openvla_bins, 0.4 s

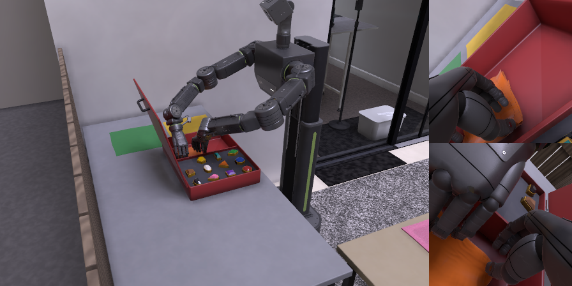R -142 56 1696, 2 87 50, 38 46 -81, 18, tips 13 24 104, 18 55 105, 4 55 105, -11 55 102, -24 57 91. L -54 38 1725, 1 86 51, 38 47 -80, 18, tips 13 -24 105, 17 -55 105, 3 -55 105, -11 -55 102, -23 -57 91. Base. Camera 951, -2 -86 -51

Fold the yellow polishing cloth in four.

125 87 110 128 128 128 102 128 122 128 128 134 128 128 134 128 128 134 128 128 134 128 125 88 110 128 128 128 101 128 134 128 128 122 128 128 121 128 128 122 128 128 122 128 128 128 128
